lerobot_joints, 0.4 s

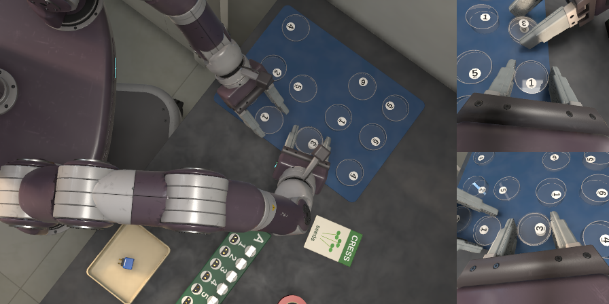R joints 1 47 18 88 -98 -48 -143, 538 -32 23, 22 73 -64, 96 -29 -1, 58. L joints -15 5 70 91 144 36 12, 456 6 19, 56 -51 -66, -67 -74 0, 58. Torso joints 610. Base. Camera 387 -253 1326, -1 14 -99, 100 6 0
{"right_j1.pos": 0.9, "right_j2.pos": 47.0, "right_j3.pos": 18.2, "right_j4.pos": 87.8, "right_j5.pos": -98.4, "right_j6.pos": -48.1, "right_j7.pos": -143.2, "right_grip.pos": 61, "left_j1.pos": -14.6, "left_j2.pos": 4.5, "left_j3.pos": 69.7, "left_j4.pos": 90.8, "left_j5.pos": 143.9, "left_j6.pos": 36.3, "left_j7.pos": 11.5, "left_grip.pos": 61, "t1.pos": 610.5, "forward.pos": 0.0, "left.pos": 0.0, "turn_left.pos": 0.0}

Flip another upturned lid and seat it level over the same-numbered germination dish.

{"right_j1.pos": 1.1, "right_j2.pos": 47.1, "right_j3.pos": 17.7, "right_j4.pos": 87.6, "right_j5.pos": -99.3, "right_j6.pos": -48.8, "right_j7.pos": -141.6, "right_grip.pos": 77, "left_j1.pos": -14.4, "left_j2.pos": 3.8, "left_j3.pos": 69.5, "left_j4.pos": 91.5, "left_j5.pos": 144.0, "left_j6.pos": 36.5, "left_j7.pos": 12.1, "left_grip.pos": 58, "t1.pos": 610.5, "forward.pos": 0.1, "left.pos": 0.1, "turn_left.pos": 0.0}
